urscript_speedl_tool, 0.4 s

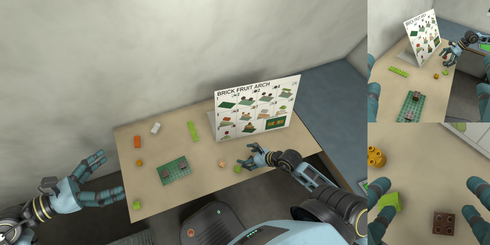R 284 860 243, -43 84 33, 62 1 79, 80, tips 19 -48 131, 19 48 131, -19 48 131, -19 -48 131. L -215 495 91, 79 27 54, 60 -20 -78, 112, tips 19 66 131, 19 -66 131, -19 -66 131, -19 66 131. Base. Camera 1708, -2 89 45, 100 3 0

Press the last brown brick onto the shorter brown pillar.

speedl(in_tool([-0.030, 0.029, 0.003, -0.07, 0.00, 0.10]), a=5) # right
rq_move(73) # right
set_thumb([0.000, 0.000, 0.000]) # right
set_index([0.000, 0.000, 0.000]) # right
set_middle([0.000, 0.000, 0.000]) # right
set_ring([0.000, 0.000, 0.000]) # right
speedl(in_tool([0.000, 0.000, 0.000, 0.00, 0.00, 0.00]), a=5) # left
rq_move(0) # left
set_thumb([0.000, 0.000, 0.000]) # left
set_index([0.000, 0.000, 0.000]) # left
set_middle([0.000, 0.000, 0.000]) # left
set_ring([0.000, 0.000, 0.000]) # left
set_base([0.000, 0.000, 0.000])
